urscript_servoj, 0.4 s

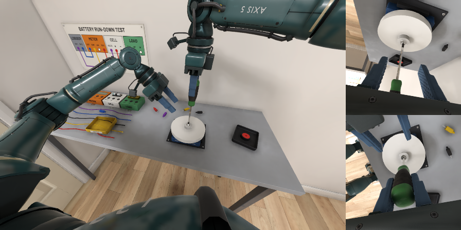R joints 119 1 -101 66 -59 94 -23, 474 41 1051, -1 1 -100, 100 -8 -1, 29. L joints 72 47 -55 103 104 -79 -33, 470 110 983, 6 -65 -76, 100 8 1, 56. Torso joints 306. Base. Camera 111 21 1243, 74 19 -65, 25 -97 0
servoj([2.0810, 0.0248, -1.7585, 1.1447, -1.0267, 1.6327, -0.3998]) # right
rq_move(188) # right
servoj([1.2589, 0.8238, -0.9635, 1.7931, 1.8182, -1.3733, -0.5754]) # left
rq_move(126) # left
set_torso([0.306])
set_base([0.000, 0.000, 0.0000])

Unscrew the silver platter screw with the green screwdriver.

servoj([1.9987, 0.0230, -1.6410, 1.1302, -1.1556, 1.7102, -1.3770]) # right
rq_move(255) # right
servoj([1.2604, 0.8224, -0.9637, 1.7899, 1.8191, -1.3754, -0.5759]) # left
set_torso([0.305])
